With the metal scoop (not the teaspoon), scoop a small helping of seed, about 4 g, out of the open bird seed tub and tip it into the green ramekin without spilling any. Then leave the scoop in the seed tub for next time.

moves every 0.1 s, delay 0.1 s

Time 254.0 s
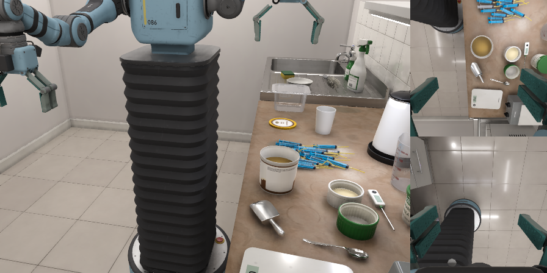C524 R390567442500600500402500521120e403528498 L548529455500600500598500479120e558455512

hold
R500501500 L500501500
R500506500e500506500 L500506500e500506500
R500513500e500513500 L500513500e500513500
R500520500e500520500 L500519501e500520501
R500524500e500524500 L500524500e501523500
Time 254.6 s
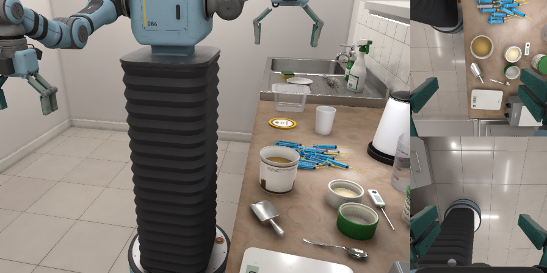C524 R390571442500600500402500521120e403533498 L548533455500600500598500479120e558460512

R500525500e500525501 L500525500e501524499
R500524500e500524500 L500525500e500523499
R500522500e500523500 L500522500e500522500
R500521501e500522500 L500521501e500522500
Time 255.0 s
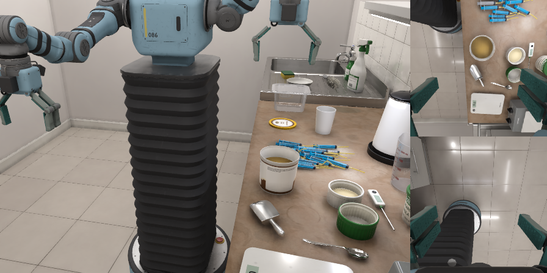C524 R390580442500600500402500521120e403541498 L548542454500600500598500479120e559468511

R500521501e500522500 L499521501e500521500
R500520500e500521500 L499520501e500521500
R500520500e500521500 L500520500e499521500
R500520500e500521500 L500520500e500521500
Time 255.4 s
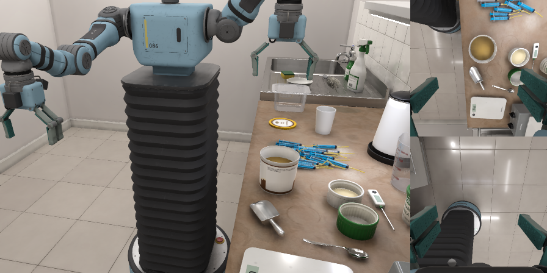C524 R390590442500600500402500521120e403552498 L548552455500600500598500479120e559479511

R500522500e500521500 L500521500e500521500
R500521500e500521500 L500520500e500521500
R500520500e500521500 L500520500e500521500
R500520500e500521500 L500521500e500521500
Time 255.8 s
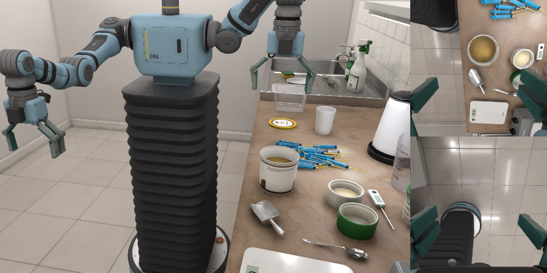C524 R391598442500600500402500521120e403559498 L548560454500600500598500479120e559486511

R500520501e500521500 L500520501e500521501
R500516501e500519499 L500516501e499520502
R500509500e500512499 L500509500e498513502
hold
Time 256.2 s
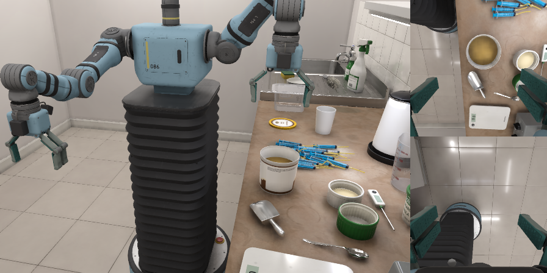C524 R391606442500600500402500521120e403567498 L548568455500600500598500479120e559494512

hold
hold
hold
hold
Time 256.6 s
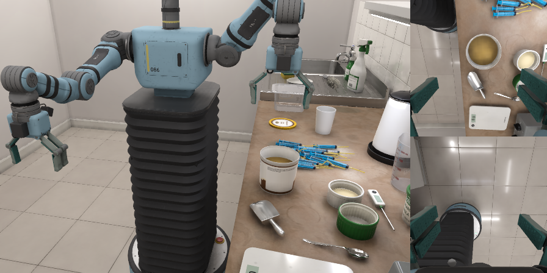C524 R391607442500600500402500521120e403568498 L548569454500600500598500479120e558496512

hold
L504500501500502500500
L511500502499507500500
L520501503498513499500
L528503504497519498500
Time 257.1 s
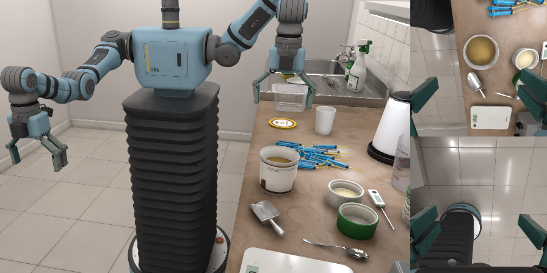C524 R390607442500600500402500521120e403568498 L551569455500600499596500473120e560496513

L536505505497525497500
L542508505496530496500
L545513504495534494500
L544519503495538492500
